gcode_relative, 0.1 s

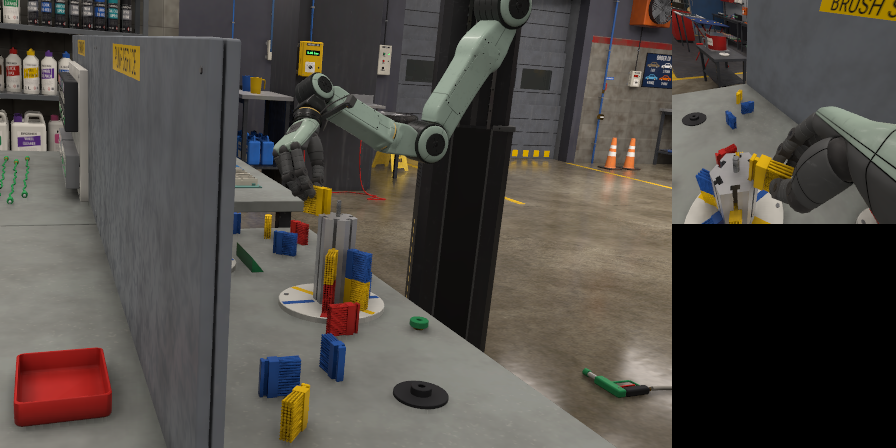R 472 -484 236, 30 29 -91, 75 -66 4, 14, tips 20 40 148, 31 73 150, 8 72 150, -13 51 68. Base. Camera 1944 -576 510, -97 10 -23, 8 99 7

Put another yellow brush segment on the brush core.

G91 G1 X0.1 Y-0.2 Z-1.5 A0.0 B0.0 C0.0 S0.0
